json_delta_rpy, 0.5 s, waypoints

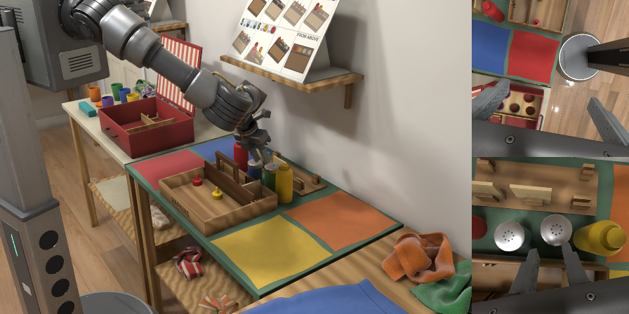R 505 -421 129, 38 -11 -92, -1 -99 11, 32. L 371 16 494, -5 -17 -98, -95 30 0, 110. Base. Camera -640 -1296 842, 68 59 -44, 64 -77 -3

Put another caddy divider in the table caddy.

{"right": {"position": {"x": 89.6, "y": 26.2, "z": -3.2}, "rotation": {"roll": 13.9, "pitch": -15.3, "yaw": -27.0}}, "left": {"position": {"x": 0.3, "y": 0.0, "z": -0.1}, "rotation": {"roll": 0.0, "pitch": -0.1, "yaw": 0.0}}}
